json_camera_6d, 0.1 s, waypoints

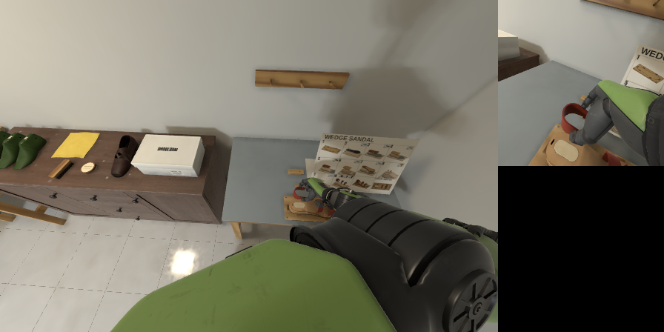R 242 120 755, -33 46 82, -3 -88 48, 30, tips 15 15 125, 15 77 126, 6 43 69, -10 41 61. Base. Head -22 58. Camera 823, 0 -53 -85
{"arm": {"position": [0.242, 0.120, 0.755], "rotation": [-0.943, -0.133, -0.304, -0.031, -0.878, 0.477], "gripper": 0.030, "thumb": [0.015, 0.015, 0.125], "index": [0.015, 0.077, 0.126], "middle": [0.006, 0.043, 0.069], "ring": [-0.010, 0.041, 0.061]}, "base": [0.000, 0.000, 0.000], "head": [-0.385, 1.012]}

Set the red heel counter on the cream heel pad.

{"arm": {"position": [0.244, 0.138, 0.761], "rotation": [-0.942, -0.212, -0.260, 0.054, -0.861, 0.506], "gripper": 0.016, "thumb": [0.015, 0.019, 0.124], "index": [0.015, 0.073, 0.125], "middle": [0.006, 0.043, 0.069], "ring": [-0.010, 0.041, 0.060]}, "base": [0.000, 0.000, 0.000], "head": [-0.386, 1.006]}
